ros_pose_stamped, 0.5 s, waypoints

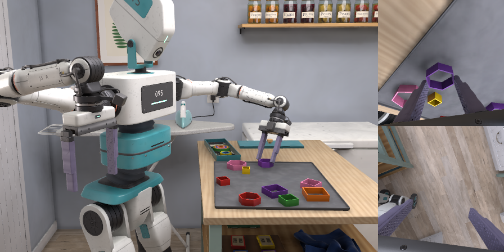R 308 -522 1096, 0 0 -100, 0 -100 0, 128. L 416 423 910, -10 -44 -89, 98 -22 0, 58. Base. Camera 975 -1213 1418, -49 85 -21, 87 50 -1
right_pose: {position: {x: 0.3078, y: -0.5223, z: 1.0962}, orientation: {x: 1.000, y: 0.000, z: 0.000, w: 0.000}}
right_gripper: {position: 0.1280}
left_pose: {position: {x: 0.4161, y: 0.4234, z: 0.9104}, orientation: {x: 0.758, y: 0.608, z: -0.183, w: 0.147}}
left_gripper: {position: 0.0583}
base: {forward: 0.0000, left: 0.0000, turn_left: 0.000}

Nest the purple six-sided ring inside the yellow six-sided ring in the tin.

right_pose: {position: {x: 0.3079, y: -0.5217, z: 1.0960}, orientation: {x: 1.000, y: 0.000, z: 0.000, w: 0.000}}
left_pose: {position: {x: 0.3156, y: 0.4578, z: 0.9604}, orientation: {x: 0.839, y: 0.491, z: -0.203, w: 0.117}}
left_gripper: {position: 0.0553}
base: {forward: 0.0006, left: 0.0001, turn_left: 0.001}
